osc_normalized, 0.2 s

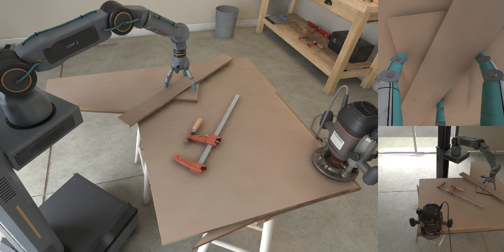R 682 -262 803, -1 -8 -100, 18 98 -8, 142, tips 0 -82 147, 72 39 147, -72 39 147. Camera -315 -840 1553, 65 34 -67, 49 -87 3

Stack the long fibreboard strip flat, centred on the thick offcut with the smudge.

[0.001, 0.030, 0.058, 0.000, 0.000, 0.000, -1.00, 0.000, 0.000, 0.000, -0.002, 0.008, -0.001, 0.000, 0.000, 0.000]
